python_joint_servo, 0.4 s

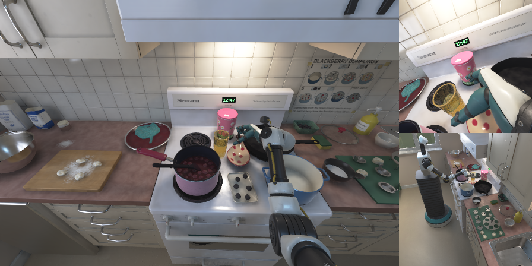R joints 39 9 76 42 -62 31, 686 -166 1074, 22 79 -57, 96 -26 0, 96, tips 15 -12 123, 21 106 124, 4 106 125, -13 107 122, -28 104 102. Torso joints 449. Base. Head 2 38. Camera 79 -1 1564, 79 3 -62, 3 -100 0
arm.servo_j([0.683, 0.150, 1.321, 0.736, -1.076, 0.546])
arm.gripper.move(0.096)
arm.move_thumb(0.015, -0.012, 0.123)
arm.move_index(0.021, 0.106, 0.124)
arm.move_middle(0.004, 0.106, 0.125)
arm.move_ring(-0.013, 0.107, 0.122)
arm.move_little(-0.028, 0.104, 0.102)
torso.move(0.449)
base.move(0.000, 0.000, 0.000)
head.move(0.034, 0.664)

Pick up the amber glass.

arm.servo_j([0.694, 0.040, 1.157, 0.677, -0.938, 0.460])
